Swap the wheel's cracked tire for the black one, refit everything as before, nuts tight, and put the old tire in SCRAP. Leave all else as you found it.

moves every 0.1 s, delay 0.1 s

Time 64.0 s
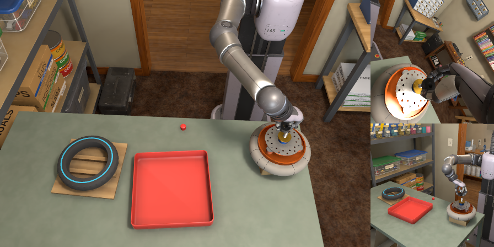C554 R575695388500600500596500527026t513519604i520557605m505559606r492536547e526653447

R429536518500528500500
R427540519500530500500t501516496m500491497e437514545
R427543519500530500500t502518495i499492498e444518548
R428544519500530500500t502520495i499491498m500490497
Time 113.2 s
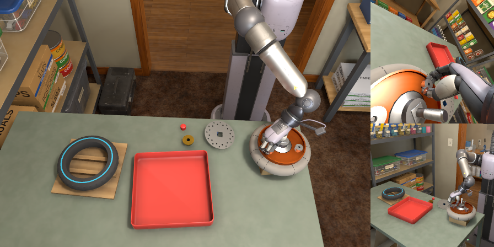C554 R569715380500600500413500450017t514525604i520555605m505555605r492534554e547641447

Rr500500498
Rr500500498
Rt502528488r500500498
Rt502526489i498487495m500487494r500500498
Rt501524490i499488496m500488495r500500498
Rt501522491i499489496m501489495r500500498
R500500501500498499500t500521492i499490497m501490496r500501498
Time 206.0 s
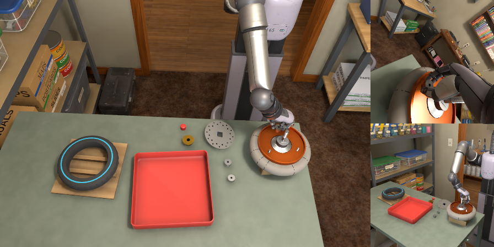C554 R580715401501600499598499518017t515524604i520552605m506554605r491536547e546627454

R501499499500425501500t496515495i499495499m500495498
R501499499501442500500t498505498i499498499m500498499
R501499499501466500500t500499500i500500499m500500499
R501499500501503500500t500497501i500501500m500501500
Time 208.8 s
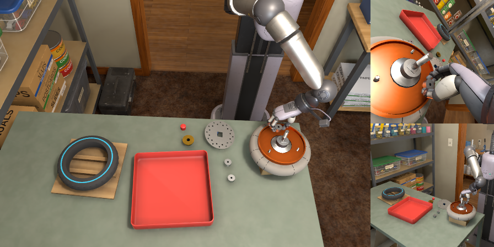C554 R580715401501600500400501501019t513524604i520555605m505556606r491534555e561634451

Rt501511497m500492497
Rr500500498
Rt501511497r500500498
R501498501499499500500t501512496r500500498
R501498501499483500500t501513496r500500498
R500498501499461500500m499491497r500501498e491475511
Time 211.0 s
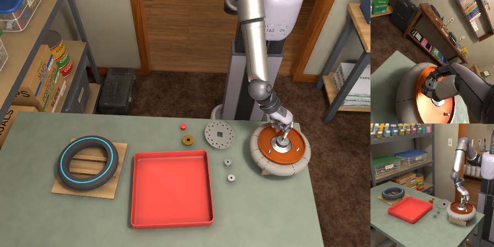C554 R580715401501600500598499478017t513524604i520553605m505554605r491536547e545622457

R501499499500424500500
R501499499500424500500e527553476
R501499499500436500500t499509497i499497499m500496498
R502499500500456500500t500499500i500499500m500499500
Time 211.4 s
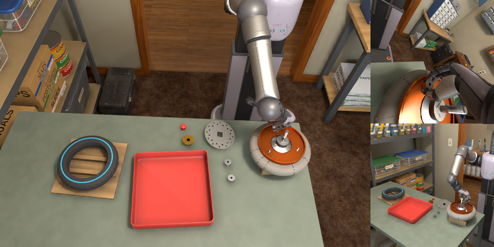C554 R579715401500600500582500557017t513525604i520554605m506555605r491536547e549636449

R502499500500489500500t500497500i500501500m500501500
R502499500500525500500t500497500i500502500m500502500
R501499501500553500500t499496500i500503500m500503500
R501499501500568500500
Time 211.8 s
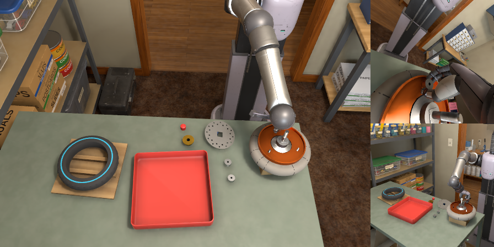C554 R580715401500600500563500577022t514522604i521556605m506557606r491536547e553642447

R500498502500574500500t500498500e479450525
R501498502500576500500m500501500r500499503
R500498502500576500500i499501500r500498505
R500499502500576500500t499500500r500498506e493463528
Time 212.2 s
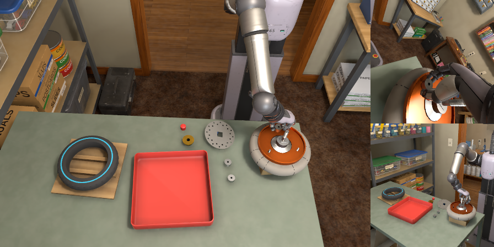C554 R580715401500600500599500512027t513519604i521558605m506559606r491536548e546627453

R499500502500575500500
R499501502500573500500
R499501503501572501500
R499500503501571501500
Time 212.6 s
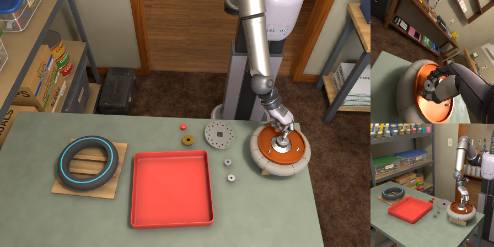C554 R580715401501600499577499436028t512518604i520559605m506559606r491534554e543617461

R498499503501571501500t501501500
R498498501500573501500
R499499499500575501500m499502500
R501499499500576501500
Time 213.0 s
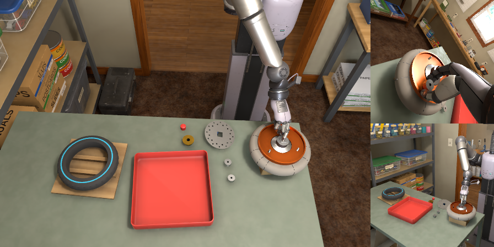C554 R580715401501600501509501400027t513519604i520559605m506559606r491534554e538618461

R501500501500576501500r500500501
R501500502500576501500
R501500502500576501500t500504500i500496500m500495500r500500502
R501500502500576501500
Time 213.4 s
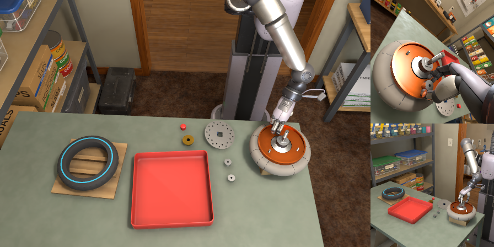C554 R580715401501600500433501426028t513519604i520559605m505560605r491534554e552622457

R502500503500567501500t500504500i500496500m500495500
R502500503501547500500t500501500i501500500m500499499
R501499502501518500500t501507498i500497499m500495498r500500499
R500499502500482500500t501514496i499493498m500492497r500500497e497488506
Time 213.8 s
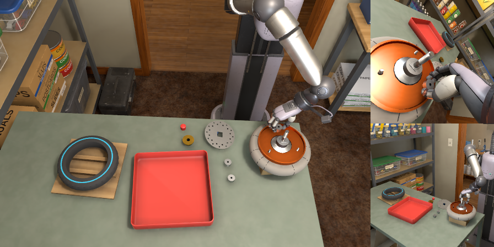C554 R580715401500600500400500492021t513522604i520555605m505557606r491534556e561632452

R500498502500453500500t502517494i498491497m500490496
R500498503499435500500t501514495i499494498
R500498502500427500500t500512497i499495499m500492498r500500498
R500498502500424500500t499514496i499494499m500492497r500500498
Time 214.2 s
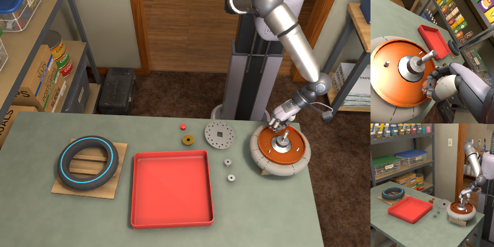C554 R580715401500600500408500461017t515525603i520553604m505555605r491534553e558627454

R500498502500423500500t499517495i499493498m500491497r500500498
R500498502500423500500t499518494r500500498
R500499502500423500500r500501498e451491513
R500499502500423500500r500501498
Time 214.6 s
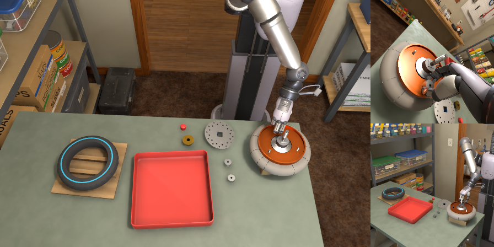C554 R580715401500600500467500406017t514524604i520552605m505554605r491534551e545620459

R499500502499425500500
R499499500498429500500t498518494i499494498r500501498e519488507
R499498499498432499500e533493501
R500497499499431500500
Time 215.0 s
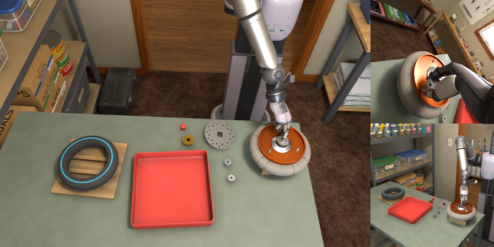C554 R580715401500600501546501411017t514524604i520553605m505554605r491535548e537617462

R499498499500428500500
R499499499501425501500
R499499499500424501500e509536473
R499499498500424501500
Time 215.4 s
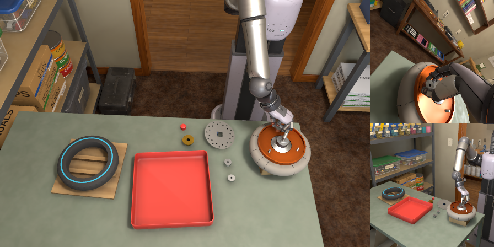C554 R580715402501600500595499468017t514523604i520552604m505554605r491536547e545620458

R500499498500424501500
R500499498500424501500
R501499499500427500500t498514495i499496499m500494497
R501499499500445500500t499505499i500499500m500497499
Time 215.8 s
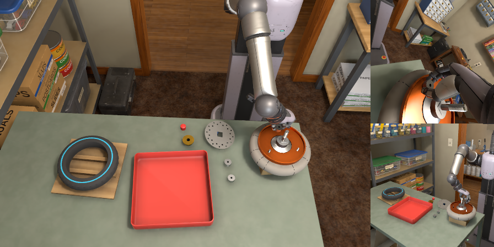C554 R579715401500600500588500548017t514524604i520552604m505554605r491536547e549634450

R502499499500470500500t501499500i500501500m500500499
R502500499500505500500t501497501i500501500m500501500e501498502
R502500500499535500500t499503500i499500500m500497499r500498508e489476508
R501499500499556500500t498512497i499495499m500494498r500498507
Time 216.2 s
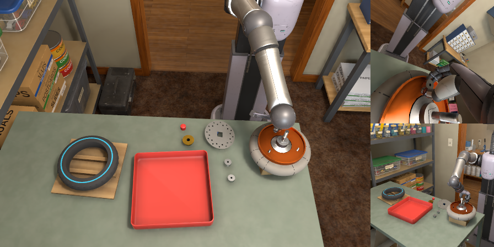C554 R580715401500600500560500580020t515522604i520554605m505556605r491536547e553643446

R500499501500562500500t499516495i499493498m499492497r500500502
R500498501500549500500t500516495i499492498r500500498
R500498501500531500500t500516495i499491498m500492497
R501499501500515500500t501518494i498490497m500491496r500500498
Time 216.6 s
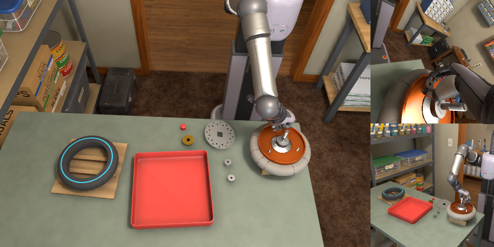C554 R579715401500600500594500534017t513524604i520555605m505555605r491534552e548631451

Rt501519494r500501498
Rr500501498
Rm500491497r500501498
hold
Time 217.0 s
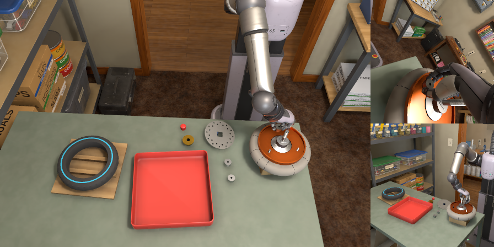C554 R579715401500600500598500521017t513524604i520554605m505554605r491535549e546629453

R501499500
Rr500501499
hold
R501499501500497500500
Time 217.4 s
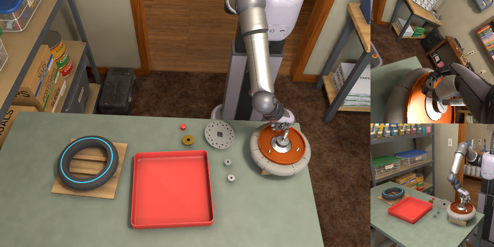C554 R579715401500600500598500521017t513524604i520554605m505554605r491536548e546629453

R501499501500482500500
R501499500500464500500e512524487
R501500500500449500500
R501498500500446500500
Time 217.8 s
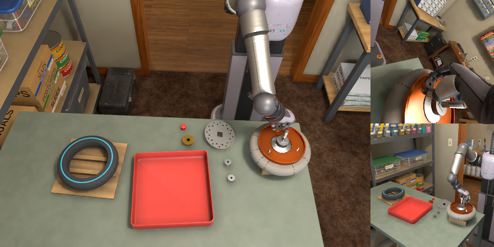C554 R579714401500600500594500535017t513524604i520554605m505554605r491536547e547632451

R501486500500459500500
R501475501500476500500
R500475501
hold
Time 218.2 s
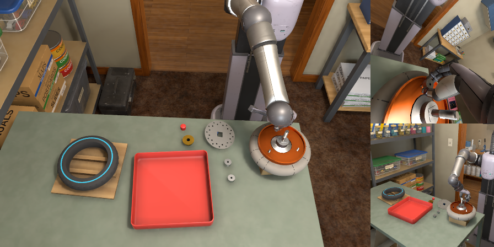C554 R580712401500600500566500575017t513525604i520554605m505554605r491536547e552640447

hold
hold
hold
R501499501
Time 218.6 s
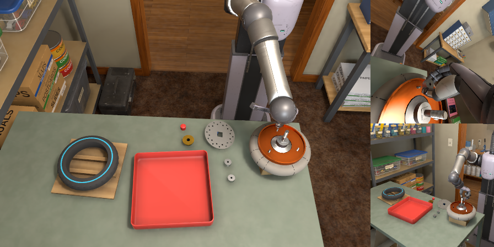C554 R579708401500600500564500577017t513525604i520554605m505554605r491536547e552639448

R499499501500502500500
R487499501500510500500
R472500501500520500500
R451504502500533500500e465476512
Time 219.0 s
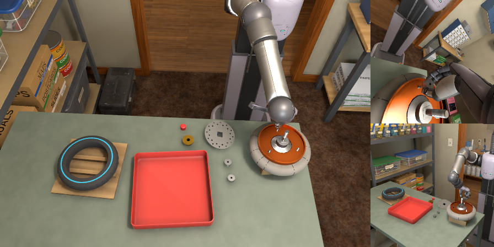C554 R578708401500600500568500573017t513525604i520554605m505554605r491536547e552638448

R435508503500544500500
R425512503500552500500
R421515503500555500500
R420518503500556500500
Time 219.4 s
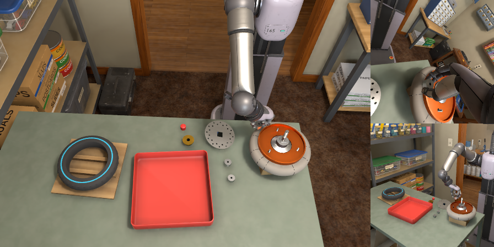C554 R558711401500600500594500535017t513525604i520554605m505554605r491536547e539631452

R419519503500556500500e453490523
R420521503500557501500
R420522503500557501500
R421523503500557501500
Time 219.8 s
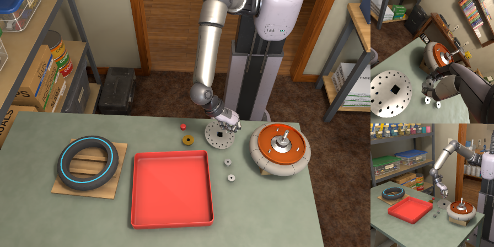C554 R532717401501600500597499474017t513525604i520554605m505554605r491536547e523627459

R421524503500557500500e465507518
R422527503500556500500
R424529503500555500500
R432530502501551501500
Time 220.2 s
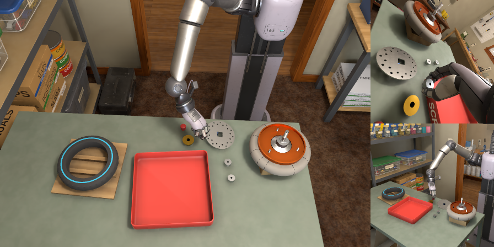C554 R507725401501600500563499422017t513525604i520554605m505554605r491536547e511628465

R441530502501546501500
R457528502500536501500
R472525501500527501500
R485521502500516501500
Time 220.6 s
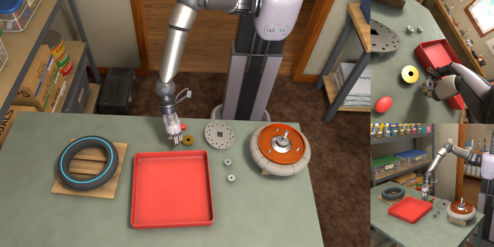C554 R489735402501600500520500402017t513525604i520554605m505554605r491536547e503635468

R494516501t502515496i499492498m500493498
Rt500505499i500497499m500498499
R501504500499501500500t500499500i500501500m500501500
Rt500498500i500502500m500502500
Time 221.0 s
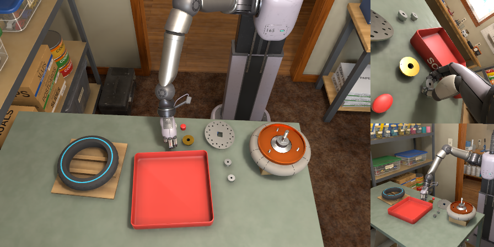C554 R486740402500600501510501400019t513524605i520555605m505555606r491536547e500639469

Rt500497500i499503500m500503500
Rt500497500i500504500m500503500
Ri500503500
Ri500501500m500502500r500499503
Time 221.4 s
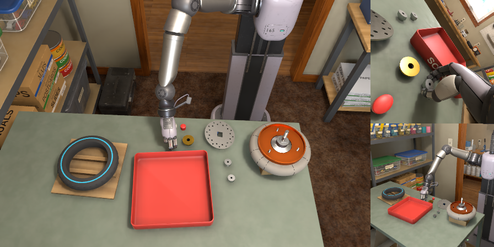C554 R486740402500600500509500400025t513520605i520559605m505558606r491536547e499640470

Rr500498505
Rr500498506
hold
Rr500500503
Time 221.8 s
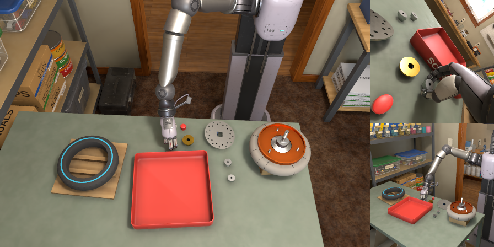C554 R486740402500600500509500400027t513520605i520559605m505560606r491534553e499640470

hold
hold
R502489500
R505480500500497500500
R517474500501488501500e521477493
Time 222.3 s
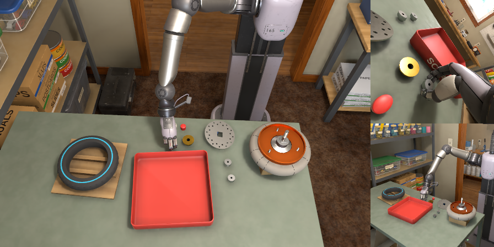C554 R486739402500600500509500400027t513520605i520559605m505560606r491534555e499639470

R533473501503478501500t500505500i500496500m500495500e527476488
R553473500504465502500i500495500m500494500e534475485
R568472500505455502500t500505500i500495500m500494500e539476483
R579471501506448503500t500502500i500499500m500498500
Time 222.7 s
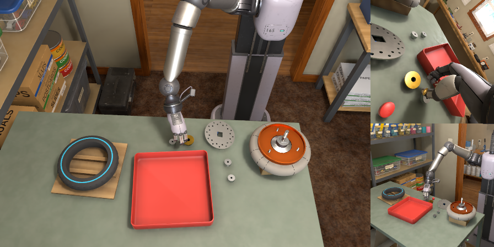C554 R497731402499600502534502406019t513523605i520555605m505555606r491534555e506632467

R584471502506446504500t500508498i500496499m500496498
R586472503505445504500t500503499i500498500m500498499
R586473503504444505500t500509497i500495499m500495498r500500499e550486486
R586474503503444505500t499500500i500499500m500500501r500500501e553490487
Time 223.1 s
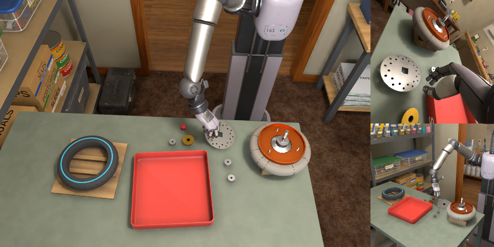C554 R523722402492600505580509441010t513529603i520552605m505552604r491534555e520625462

R587474503503444506500t500507498i499497499m500497499r500500499e555492488
R587475503502444507500t500498501i499500500m500500501r500500501e555495490
R587475503501444507500t500495502i500502501m500502501e554498492
R587476503499444506500e554502494
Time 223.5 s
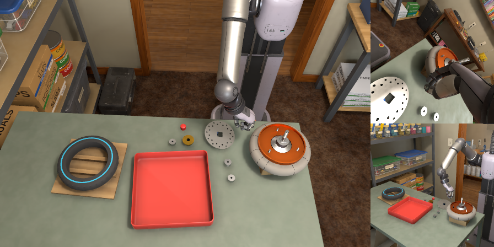C554 R549714402483599500599517498005t513532603i519550604m505550605r491534555e537622458

R587477504498445506500e554505496
R585478504498446505500e553508498
R580481504497449505500e546512498
R566486504497458504500e533513496
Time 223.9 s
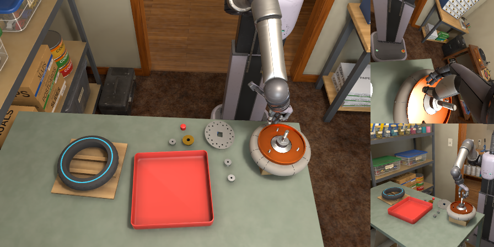C554 R576707403480597487581524554012t513527605i519552606m505552605r491534556e554623457

R550493503498468502500e519514495
R529499502499481501500e508511494
R514504501e500508495
R505506501499497500500
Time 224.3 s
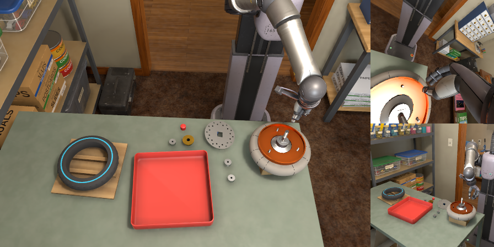C554 R592704403484596478557527578012t513527605i519552606m505552605r491534556e563627456

R502505500
hold
hold
R500500501
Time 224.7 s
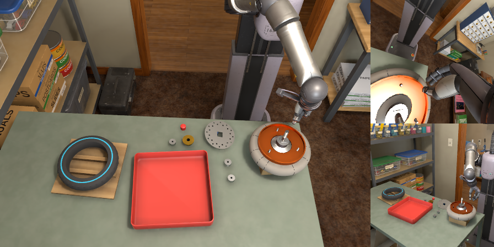C554 R592706403484596477556528578012t513527605i519552606m505552605r491534556e563628455

hold
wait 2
R500513502
R500524503
R500530503
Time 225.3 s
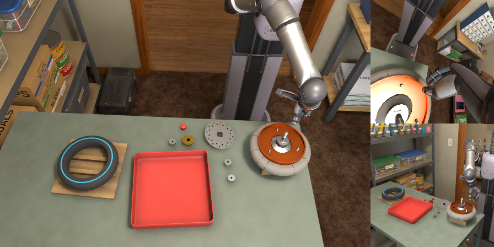C554 R592708403484596478556528578012t513527605i519552606m505552605r491534556e562628455

R500526502
R500522501
R500518501
R500512501
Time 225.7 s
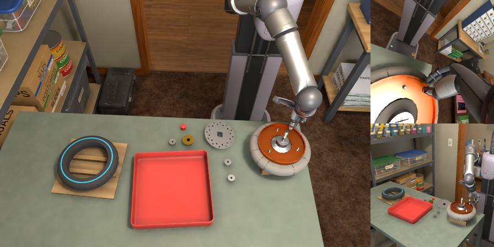C554 R592716404484596478556527578012t513527605i519552606m505552605r491534556e563632452

R501506501
Ri501501500
Rt500505500i501498501m500496500
Rt500506500i501498501
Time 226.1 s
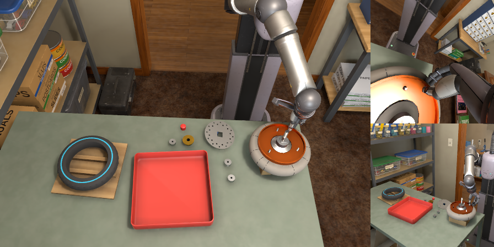C554 R592718404484596477556528578010t513527605i519549604m505550605r491534556e563633452

Rt500506500i500498501m500496501
Rt500501499i500497500m500495500
Rt500500499i500497500m500495500
Rt501511496i500498499m500497498
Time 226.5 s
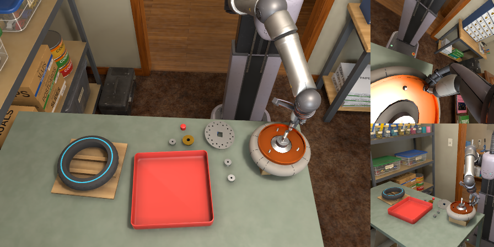C554 R592718404484596477556528578001t513530605i519544605m505545605r491534556e563633452

Rt504530486i498490495m499490493r500500498
Rt507544472i496483490m498483488
Rt508545467i495480488m498480486r500500498
Rm498479485r500500498
R500502501i495479487r500500498
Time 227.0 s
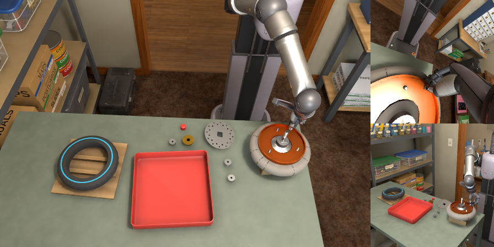C554 R592718404484596477556528578000t513534604i519543604m505545605r491534554e563633452

Rr500500498
R500501500501500500500r500500498
R500499500501500499500
R500496500r500501498
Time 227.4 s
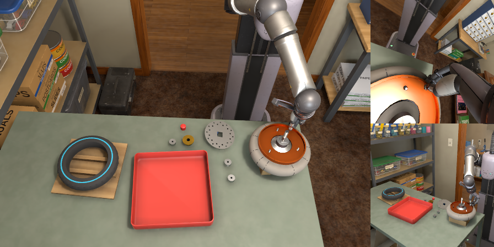C554 R592718404484596478556527578000t512534604i519543604m505545605r491534551e563633452

R500493500
R500489501
R501485501500500500500m498478484r500501498
R501482502
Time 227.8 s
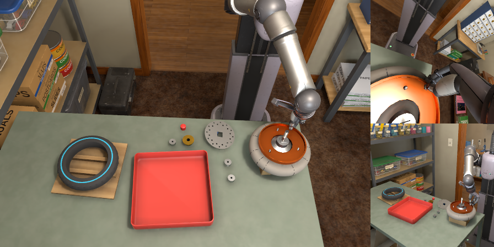C554 R592717404485597479556526578000t512534604i519543604m505545605r491535549e562633452

R501478501
R500472501
R500467501
R500463502
